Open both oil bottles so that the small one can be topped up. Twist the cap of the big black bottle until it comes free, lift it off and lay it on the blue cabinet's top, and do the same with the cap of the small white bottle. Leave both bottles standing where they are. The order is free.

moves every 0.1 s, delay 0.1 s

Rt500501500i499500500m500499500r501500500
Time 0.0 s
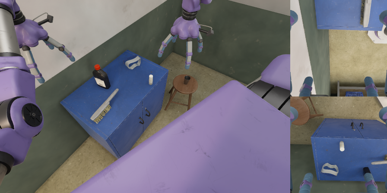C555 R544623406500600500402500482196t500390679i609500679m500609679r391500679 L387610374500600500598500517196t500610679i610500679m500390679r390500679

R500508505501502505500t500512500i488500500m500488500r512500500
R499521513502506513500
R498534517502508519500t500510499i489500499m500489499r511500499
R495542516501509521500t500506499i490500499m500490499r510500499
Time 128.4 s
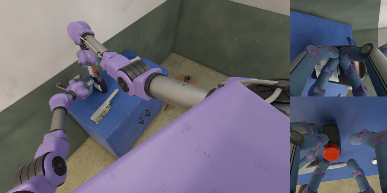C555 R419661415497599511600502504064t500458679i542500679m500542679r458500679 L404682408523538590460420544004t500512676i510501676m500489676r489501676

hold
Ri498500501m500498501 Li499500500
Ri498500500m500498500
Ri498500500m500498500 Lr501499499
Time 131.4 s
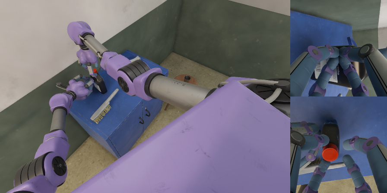C555 R419661415497599511600502504046t500460679i525500679m500526680r460500679 L404682408523538590460420544006t500513678i511501678m499488678r488500678

Rm500498500
Rm500498500
Rm500498500
Rm500498500
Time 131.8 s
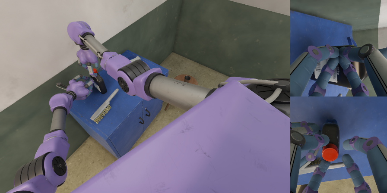C555 R419661415497599511600502504043t500460679i525500679m500523680r460500679 L404682408523538590460420544006t500513678i511501678m499488678r488500678

Rm500497500
Rm500497499 Lr502499499
Rm500496499
Rm500496499
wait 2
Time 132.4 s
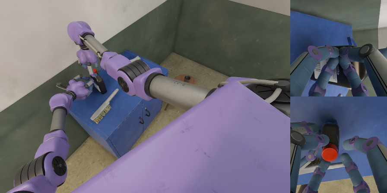C555 R419661415497599511600502504038t500460679i525500679m500518679r460500679 L404682408523538590460420544006t500513678i511501678m499488678r488500678

hold
hold
hold
hold
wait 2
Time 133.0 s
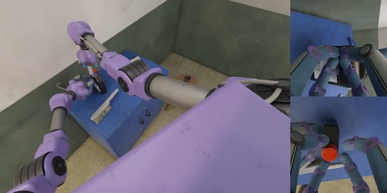C555 R419661415497599511600502504038t500460679i525500679m500517679r460500679 L404682408523538590460420544006t500513678i511501678m499488678r488500678

hold
hold
hold
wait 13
L499500501
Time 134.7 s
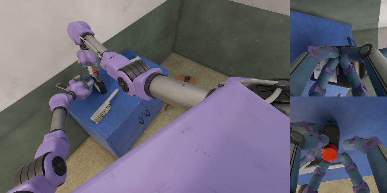C555 R419661415497599511600502504038t500460679i525500679m500517679r460500679 L404682408523538590460420544006t500513678i511501678m499488678r488500678

L498500502
hold
hold
hold
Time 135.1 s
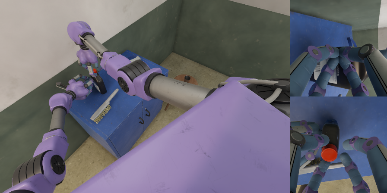C555 R419661415497599511600502504038t500460679i525500679m500517679r460500679 L404682408523538590460420544006t500513678i511501678m499488678r488500678

hold
Rt500504501m500497500r503500501
hold
Rt500504501
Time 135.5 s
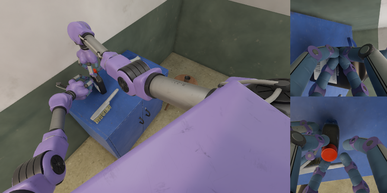C555 R419661415497599511600502504033t500463680i525500679m500516679r461500680 L404682408523538590460420544006t500513678i511501678m499488678r488500678

Rt500506499m500497499r503500500
Rt500506499m500496499r503500501
Rm500496499r503501501
Rt500506499m500496499
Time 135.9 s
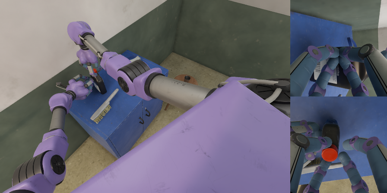C555 R419661415497599511600502504025t500468680i525500679m500512678r463500681 L404682408523538590460420544006t500513678i511501678m499488678r488500678

Rt500508498m500495498r505500499
R501501500t500509496m500495497
Rt500509496m500494497
Rt500507496
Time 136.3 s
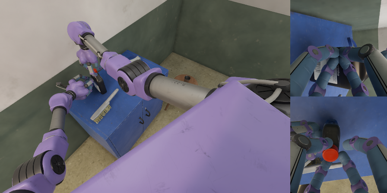C555 R419661415497599511600502504021t500470679i525500679m500511678r464502681 L404682408523538590460420544006t500513678i511501678m499488678r488500678

Rm499494496
hold
hold
hold
